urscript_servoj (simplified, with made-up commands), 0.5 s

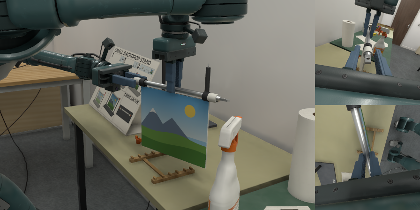R joints 93 28 -94 101 -88 87 -37, 439 -76 230, 0 0 -100, -94 -35 0, 12. L joints 24 54 -56 118 -28 16 -104, 397 40 221, 34 -94 -3, -94 -34 0, 34. Torso joints 349. Base. Camera -23 -804 465, 47 82 -31, 87 -49 2
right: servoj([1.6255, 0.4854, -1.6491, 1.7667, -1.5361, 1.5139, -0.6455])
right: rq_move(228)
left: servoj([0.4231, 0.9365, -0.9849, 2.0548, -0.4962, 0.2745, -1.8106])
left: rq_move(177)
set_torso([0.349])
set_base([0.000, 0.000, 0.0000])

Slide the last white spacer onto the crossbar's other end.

right: servoj([1.6298, 0.4878, -1.6455, 1.7668, -1.5312, 1.5184, -0.6481])
right: rq_move(255)
left: servoj([0.2681, 1.1524, -0.7829, 2.0899, -0.4013, 0.4496, -1.8318])
left: rq_move(84)
set_base([0.000, 0.000, -0.0001])
